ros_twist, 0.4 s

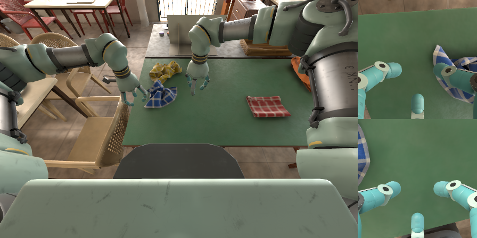R 542 -81 960, 0 -1 -100, -76 -65 1, 49, tips 0 -33 147, 28 16 147, -28 16 147. L 488 209 940, 1 -4 -100, 90 44 -1, 48, tips 0 32 147, 27 -16 147, -28 -16 147. Base. Head 0 58. Camera 96 1 1388, 53 0 -85, 0 -100 0

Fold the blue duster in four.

right_twist: {linear: {x: 0.000, y: 0.000, z: 0.000}, angular: {x: 0.00, y: 0.00, z: 0.00}}
right_gripper: {position: 0.049}
right_thumb: {thumb_x: 0.000, thumb_y: 0.000, thumb_z: 0.000}
right_index: {index_x: 0.000, index_y: 0.000, index_z: 0.000}
right_middle: {middle_x: 0.000, middle_y: 0.000, middle_z: 0.000}
left_twist: {linear: {x: 0.040, y: 0.004, z: -0.054}, angular: {x: -0.16, y: -0.04, z: 0.57}}
left_gripper: {position: 0.037}
left_thumb: {thumb_x: 0.000, thumb_y: -0.011, thumb_z: 0.001}
left_index: {index_x: -0.008, index_y: 0.003, index_z: 0.000}
left_middle: {middle_x: 0.009, middle_y: 0.005, middle_z: 0.000}
cmd_vel: {linear: {x: 0.000, y: 0.000}, angular: {z: 0.000}}
head: {pan: 0.00, tilt: 0.00}
